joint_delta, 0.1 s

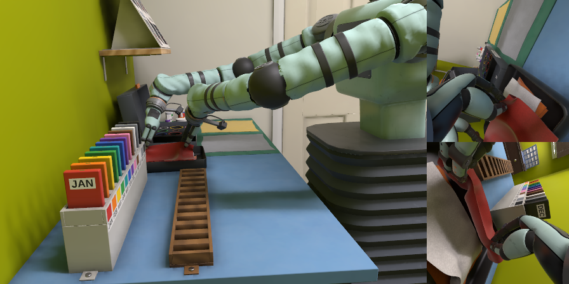R joints 63 38 -49 51 118 -64 -74, 653 -192 70, 41 0 -91, 1 100 0, 0, tips 14 41 102, 18 52 105, 4 48 104. L joints 75 8 -73 62 -124 37 144, 524 -183 68, 40 -11 -91, 1 99 -12, 0, tips 14 -36 103, 19 -47 105, 3 -42 105. Torso joints 280. Base. Camera 489 883 345, -5 -97 -25, -100 6 -3

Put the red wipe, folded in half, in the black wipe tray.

R495501509484508491481500t501512494i499489496m500497498 L502472502464505493491500t501486494i498512495m501506497
